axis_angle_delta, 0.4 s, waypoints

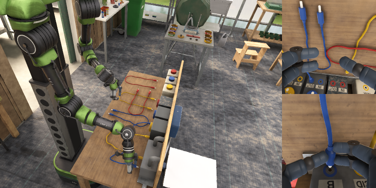R 554 -302 864, 23 2 -97, -9 100 0, 6, tips 0 -9 125, 12 13 131, -12 14 131. L 300 142 940, 34 -12 -93, 10 99 -10, 31, tips 0 25 129, 12 -23 130, -12 -23 130. Base. Camera 654 -804 1895, -14 73 -67, 96 26 8

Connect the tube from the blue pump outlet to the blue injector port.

right position: 1.0 0.0 0.1; gripper: 0.0; thumb: 0.0 1.7 -1.3; index: 0.0 -1.7 -1.1; middle: 0.0 -1.8 -1.2
left position: 0.0 0.0 0.0; gripper: 3.1; thumb: 0.0 0.0 0.0; index: 0.0 0.0 0.0; middle: 0.0 0.0 0.0
base: 0.0 0.0 0.0
